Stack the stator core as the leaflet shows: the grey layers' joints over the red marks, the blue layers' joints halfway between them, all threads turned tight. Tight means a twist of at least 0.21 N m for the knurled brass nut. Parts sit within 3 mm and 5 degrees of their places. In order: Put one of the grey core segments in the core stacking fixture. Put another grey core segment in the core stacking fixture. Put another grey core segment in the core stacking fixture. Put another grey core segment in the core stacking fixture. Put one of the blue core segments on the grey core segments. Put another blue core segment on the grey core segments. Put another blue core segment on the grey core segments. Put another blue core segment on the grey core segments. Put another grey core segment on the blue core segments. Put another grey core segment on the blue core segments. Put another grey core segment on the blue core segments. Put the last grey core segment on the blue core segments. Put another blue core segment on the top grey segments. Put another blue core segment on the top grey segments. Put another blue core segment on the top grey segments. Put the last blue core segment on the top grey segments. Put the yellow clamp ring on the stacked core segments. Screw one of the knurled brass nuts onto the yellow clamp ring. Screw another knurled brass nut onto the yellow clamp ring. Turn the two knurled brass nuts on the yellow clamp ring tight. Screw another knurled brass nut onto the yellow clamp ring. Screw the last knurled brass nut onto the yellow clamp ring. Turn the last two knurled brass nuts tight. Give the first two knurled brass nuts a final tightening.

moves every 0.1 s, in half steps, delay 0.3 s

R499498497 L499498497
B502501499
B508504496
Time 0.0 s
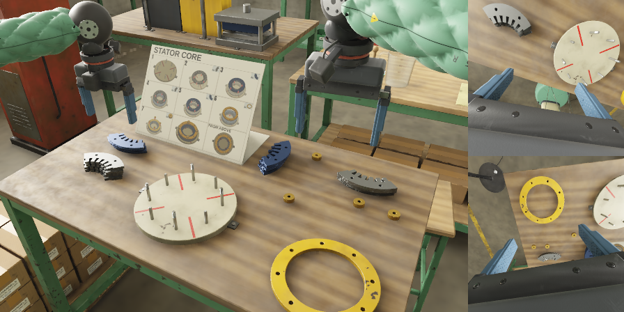C534 R536583389500600500408500539110e602545282 L421607456500600500592500461110e301568418

B516508492
B522512489
B525514488
B525513488
B522511489
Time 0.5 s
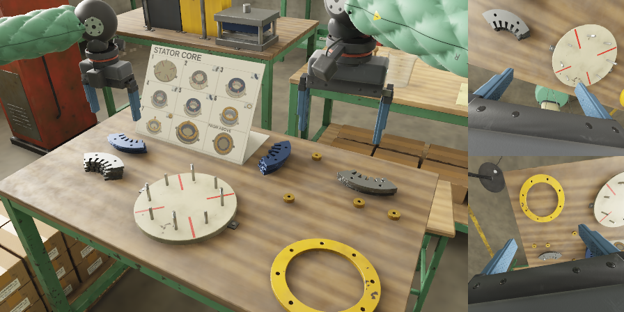C534 R538583391500600500408500540110e602545283 L424606460500600500592500460110e303568423

B516508492
B508504496
hold
hold
hold
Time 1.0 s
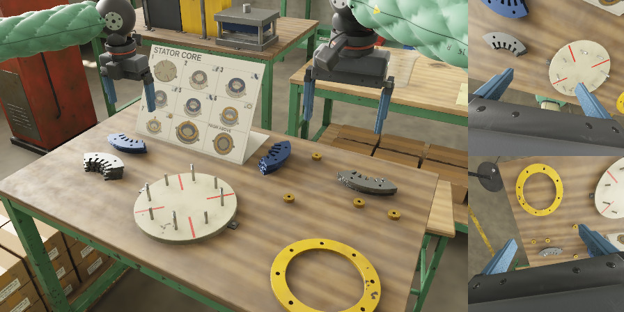C534 R541583400500600499410500543110e601545288 L430607472500600499590500457110e308568440

hold
hold
hold
hold
hold
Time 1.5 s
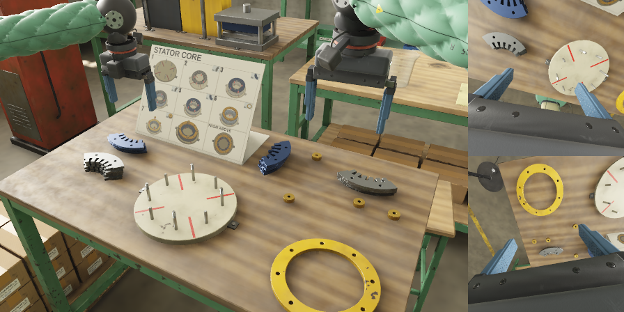C534 R542583399500600500410500543110e601545289 L430607472500600500590500457110e309568441

Le511496505
Le508478501
Le512458498
L501498498e512452496
R499498497 Le510454496
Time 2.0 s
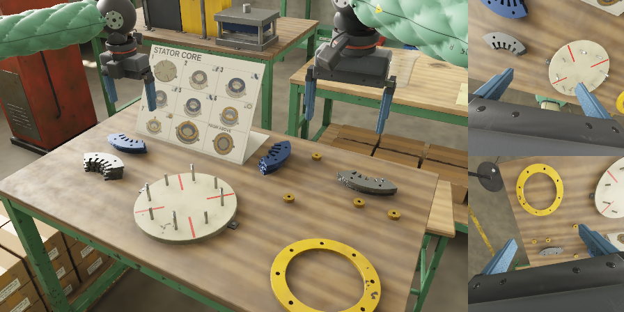C534 R542583399500600500410500543110e601545289 L430607472500600500590500457110e308568441

L499496497e509456495
Le513452495
Le513454495
Le516452493
Le516454493
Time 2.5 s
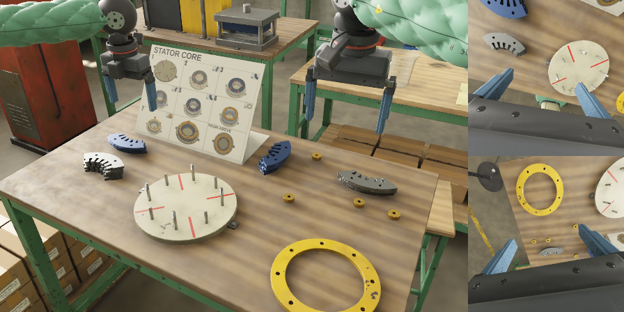C534 R542583399500600500410500543110e601545289 L431607472500600500590500457110e308556439

Le520452493
Le521448491
Le523450492
Le522458494
hold
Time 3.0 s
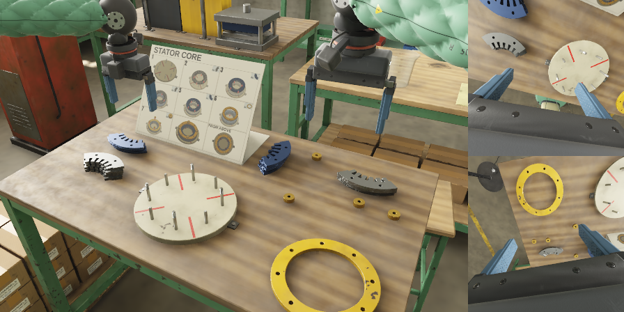C534 R542583399500600500410500543110e601545289 L430607472500600500590500457110e309543435

hold
hold
hold
hold
hold
Re494488508
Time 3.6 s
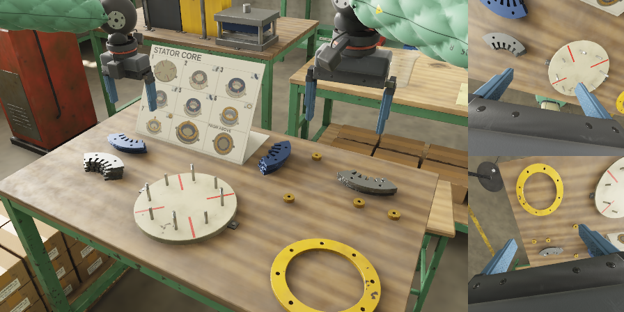C534 R542583399500600500410500543110e601545289 L430607472500600500590500457110e311534433

Re488468504
Re485456500
Re482454501
Re482452501
Re480452502
Re479452504
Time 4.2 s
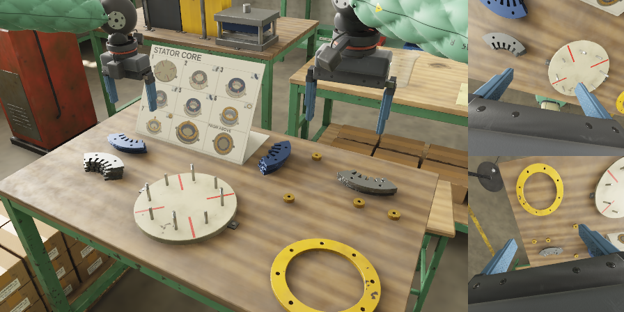C534 R542583399500600500410500543110e600539287 L431607472500600500590500457110e311534433

Re477452503
Re474450505
Re472448506
Re471448507
Re469448507
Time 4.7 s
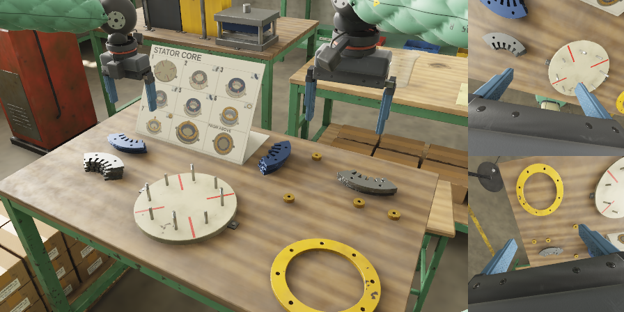C534 R542583399500600500410500543110e595526284 L430607472500600500590500457110e311534433

Re468450509
hold
hold
hold
hold
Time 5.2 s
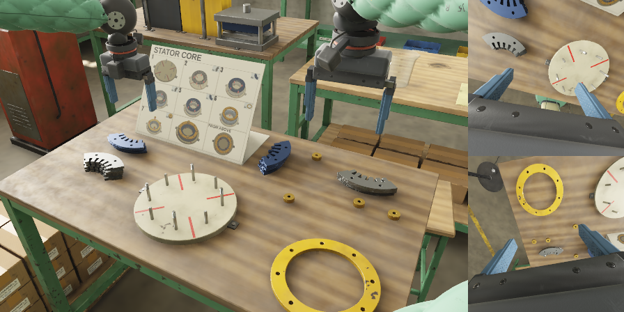C534 R542583399500600500410500543110e588513282 L430607472500600500590500457110e311534433

hold
hold
R500498500500502500460 L496498498500498500460
R504502506500506500460e507516525 L494500500500494500460
R513514521500518500460e517538537 L485506505500484500460
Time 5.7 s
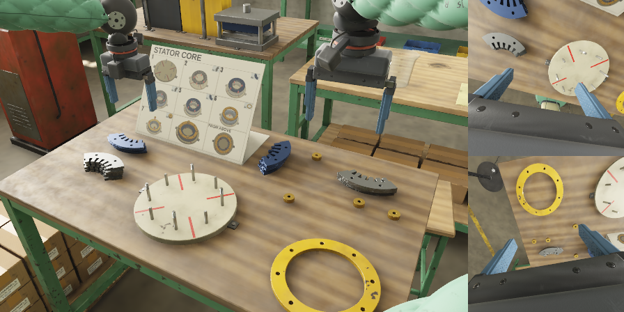C534 R542583399500600500410500543110e587511282 L431607472500600500590500457110e311534433

R524528536500530500460e522554550 L476514512500470500468
R539550557500548500479e513544564 L465528518500454500500
R548566572500560500500e499524575 L456538523502442501500
R554582583501570498500e488516588 L445550527502434501500e472546504
R558596589501576498500e484522597 L440556529501428498500e467558506
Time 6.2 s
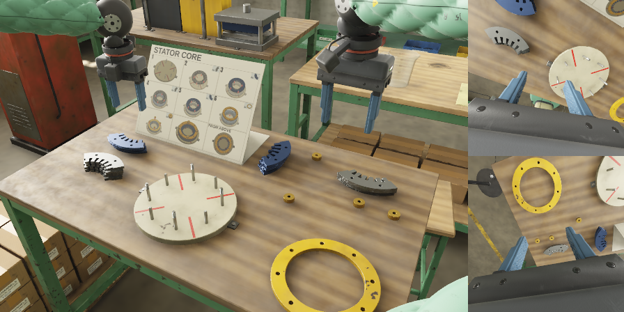C534 R546587405500600499418500557066e590518286 L427609474500600500596500472065e309535432

R559606593503578499500e483532605 L438566529501426498500e472550504
R559606593503576499500e481538609 L443564528500428500500e477548503
R564618591503578499500e478548616 L444572526500426500500e476562505
R566624592501578498500e474560621 L443580528500426500500
R561622588503572499500e471568618 L445580527502432501500
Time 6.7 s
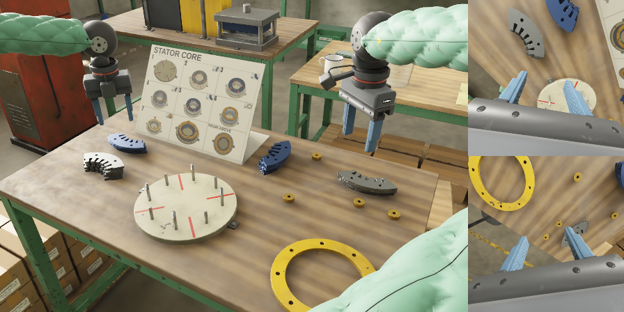C534 R560611428500600499469501595066e588523305 L413624482500600500595500532065e300544431

R556618579503566499500e472578610 L451578525502436501500e487560505
R545598564503556497500e486592585 L461568516500448500500e492560508
R533574546503542499500e502600559 L469554511500462500500
R521544524503524499500e504578536 L485528505502478501500
R513524510503512499500e503558525 L493514501502488501500
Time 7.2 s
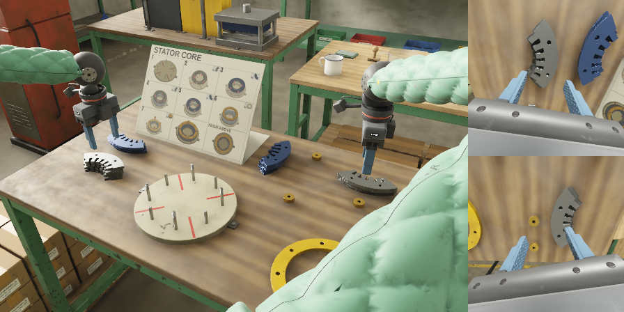C534 R576643451499600499533501594066e583536331 L399646489500600500558500581065e291558430

R504504502503504499500
R501500498
hold
L499498497
hold
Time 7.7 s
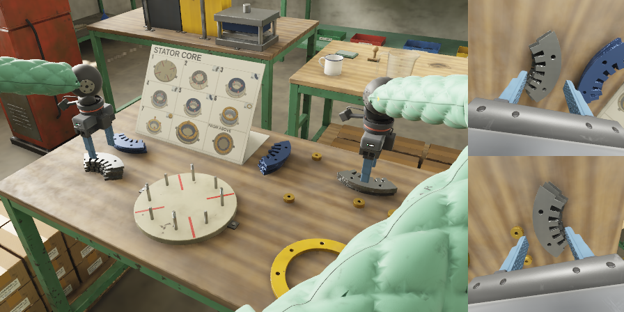C534 R580652456500600500548500588066e584550337 L396652491500600500545500589065e289563429

hold
R504496495 L502494496
R504494495 L502492494
R502494494 L502492494
hold
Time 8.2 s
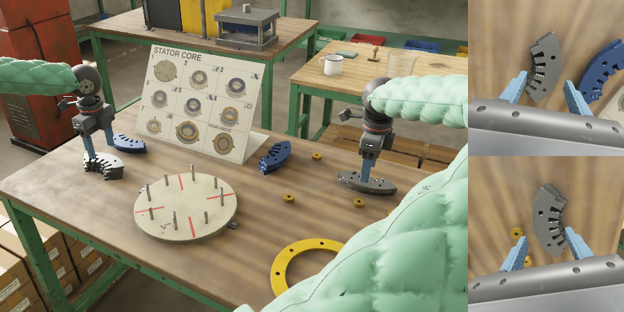C534 R579652456500600500547500588066e584551337 L396652491500600500546500589065e289563429

hold
L502506501
L503516503
L502528501
L503532499
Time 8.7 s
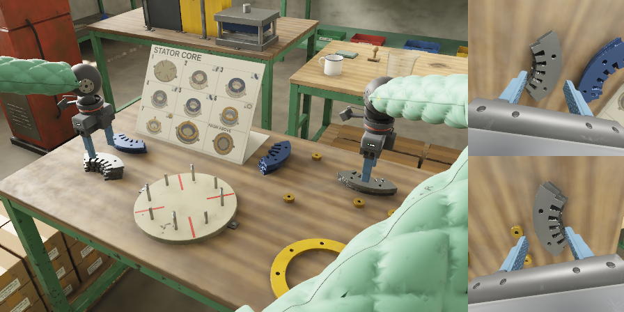C534 R580652456500600500548500588066e585550336 L396652491500600500546500589065e289563429

L502528496
L502518496
hold
hold
hold
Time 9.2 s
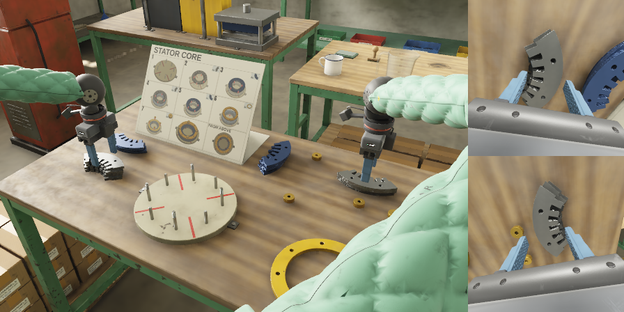C534 R580652456500600500547500588066e585550336 L396659491500600500546500589065e291565431

L499496497500500500473
hold
hold
hold
hold
hold
